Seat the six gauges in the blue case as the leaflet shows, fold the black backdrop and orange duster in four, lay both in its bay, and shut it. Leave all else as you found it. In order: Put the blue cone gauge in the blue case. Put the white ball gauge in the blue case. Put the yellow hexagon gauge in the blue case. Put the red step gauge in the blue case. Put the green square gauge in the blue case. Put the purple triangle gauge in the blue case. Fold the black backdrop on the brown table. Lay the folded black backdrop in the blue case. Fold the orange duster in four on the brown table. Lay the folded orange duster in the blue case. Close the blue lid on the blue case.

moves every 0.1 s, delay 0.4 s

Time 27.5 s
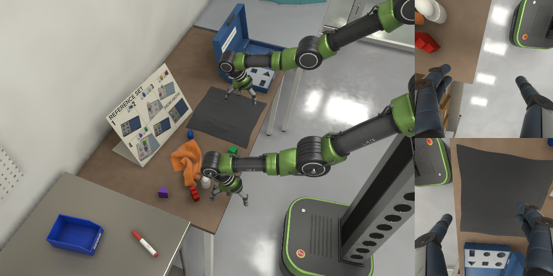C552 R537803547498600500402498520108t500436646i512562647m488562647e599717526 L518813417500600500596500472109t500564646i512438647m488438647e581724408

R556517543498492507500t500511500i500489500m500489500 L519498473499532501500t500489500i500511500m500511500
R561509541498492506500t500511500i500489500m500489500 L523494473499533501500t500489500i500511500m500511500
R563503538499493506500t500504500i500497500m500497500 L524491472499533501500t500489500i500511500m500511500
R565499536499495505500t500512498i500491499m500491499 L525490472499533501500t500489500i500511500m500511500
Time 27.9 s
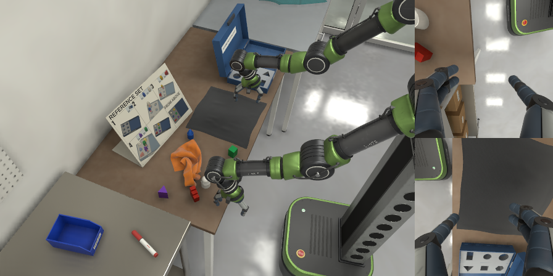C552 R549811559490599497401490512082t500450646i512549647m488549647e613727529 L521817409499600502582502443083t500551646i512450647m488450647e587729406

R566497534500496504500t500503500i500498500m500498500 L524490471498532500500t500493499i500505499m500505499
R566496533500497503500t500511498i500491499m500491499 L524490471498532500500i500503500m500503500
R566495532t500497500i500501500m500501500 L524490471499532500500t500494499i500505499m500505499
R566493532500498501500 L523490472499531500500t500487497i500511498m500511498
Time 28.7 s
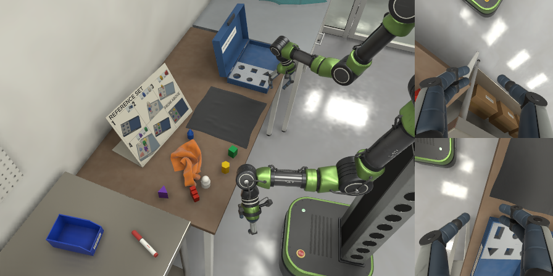C552 R590812584480598492402480501053t500465645i512535646m488535646e641739527 L536811391499600501523502403046t500531645i512468646m488468646e616741400

R555492526500499501500
R544494521
R532495516 L500500499
R520496509
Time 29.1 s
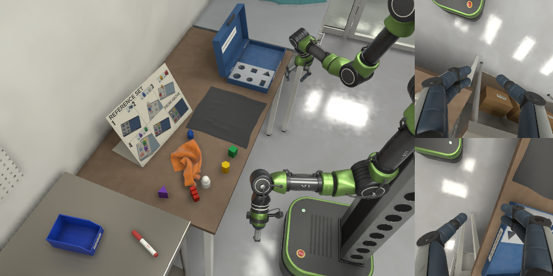C552 R615809596478597491403478499060t500461645i512538646m488538646e651741525 L542808384500600501494501400046t500532645i512469647m488469647e629743398

R511498504
hold
hold
hold
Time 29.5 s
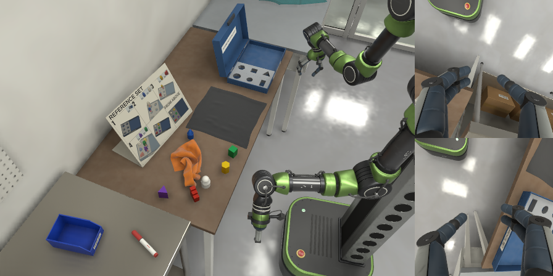C552 R628807602477597491403477498060t500461645i512538646m488538646e653741527 L542808384500600501493501400047t500533645i512469647m488469647e630743398

hold
hold
hold
R501498499 L502500499
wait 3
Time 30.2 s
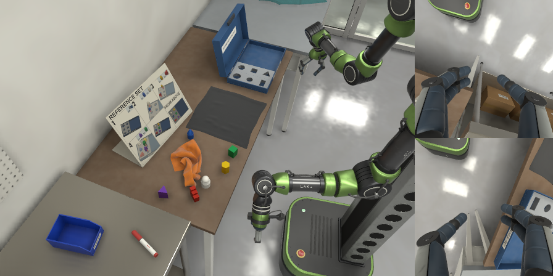C552 R629807603478597491403477498060t500461645i512538646m488538646e654741527 L542808384500600501493501400047t500533645i512469647m488469647e630743398

hold
B503497499
B508491498
B514485497
B519480495
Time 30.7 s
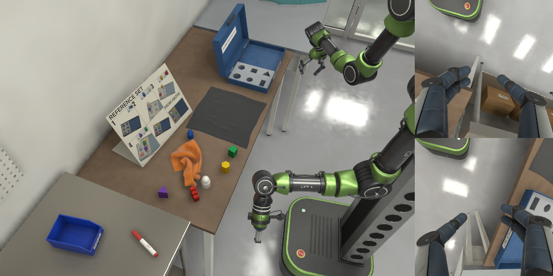C552 R629807603478597491403477498060t500461645i512538646m488538646e654741527 L542808384500600501493501400047t500533645i512469647m488469647e630743398

B524474493
B529468492
B533464491
B537460490
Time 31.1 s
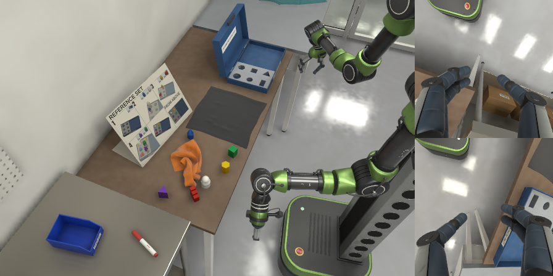C552 R627806607477597492403477499060t500461645i512538646m488538646e650741533 L539808389499600501492501400047t500533645i512469647m488469647e625743405

B540456490
B543453489
B545451488
B547449487
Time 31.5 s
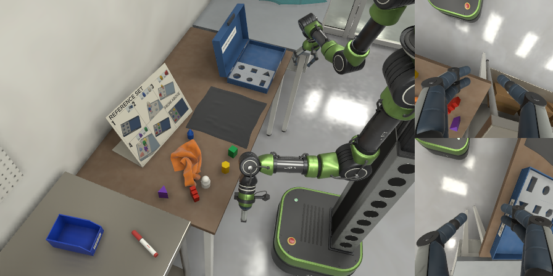C552 R622807625477597492403477501060t500461645i512538646m488538646e643741552 L528808409500600501490501401047t500533645i512469647m488469647e614743424

B549447487
B549446487
B549447487
B548448487
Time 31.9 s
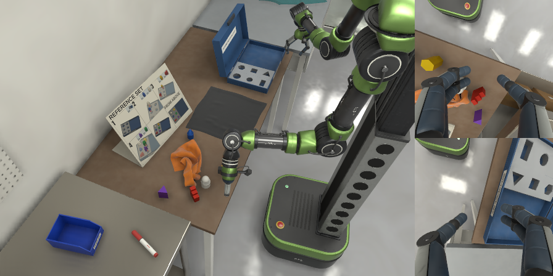C552 R614807651477597493403477505060t500461645i512538646m488538646e632741577 L513808438500600501486501401047t500533645i512469647m488469647e599743451

B547449487
B545451488
B542454489
B539457490
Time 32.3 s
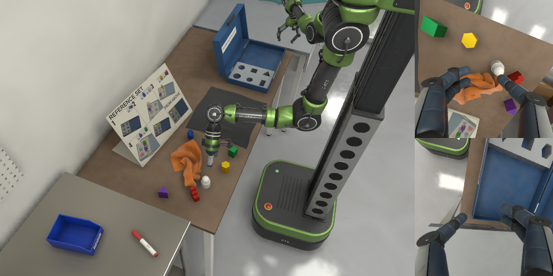C552 R607807681477597493403477509060t500461645i512538646m488538646e622741605 L498808472500600501482501402047t500533645i512469647m488469647e584743481

B536461490
B532465491
B527470493
B523476494
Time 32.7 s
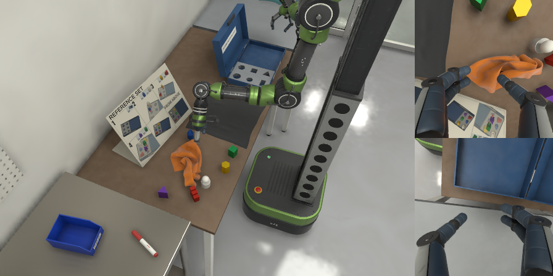C552 R601807707477597494403477512060t500461645i512538646m488538646e614741630 L485808502500600501479501402047t500533645i512469647m488469647e572743507

B518481495
B512487497
B506493499
hold
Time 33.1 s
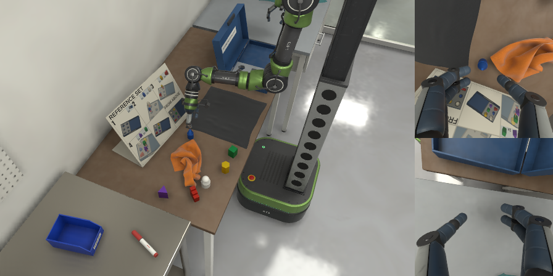C552 R598807724477597495404477514060t500461645i512538646m488538646e611741644 L477808522500600501477501403047t500533645i512469647m488469647e566743521

hold
hold
hold
hold
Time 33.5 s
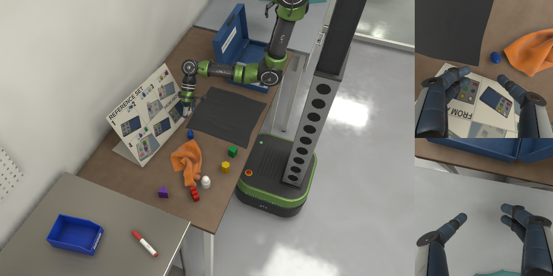C552 R597807732476597495404478515060t500461645i512538646m488538646e608741652 L474808531500600501476501403047t500533645i512469647m488469647e563743530

L500503498500504500500
L500506495500509500500
L501512489500517500500
L500515485500523500500
